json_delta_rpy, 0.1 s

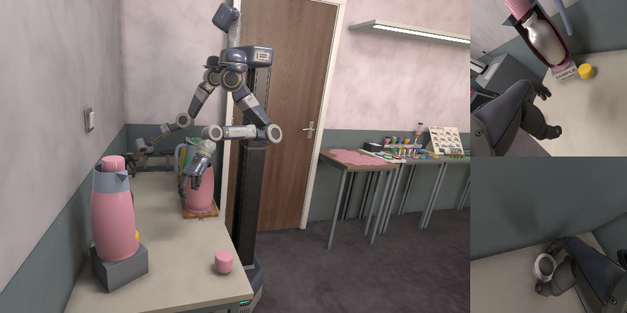R 571 -318 15, -1 0 -100, 64 -77 0, 71, tips 15 4 124, 23 90 126, 7 90 125, -10 40 66, -21 39 60. L 270 417 220, -1 0 -100, -67 -74 1, 67, tips 15 -6 124, 24 -87 125, 7 -87 125, -10 -41 65, -22 -39 59. Base. Camera 375 1302 635, -28 -92 -29, -96 27 8

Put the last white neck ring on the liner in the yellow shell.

{"right": {"grip": 0.74}}
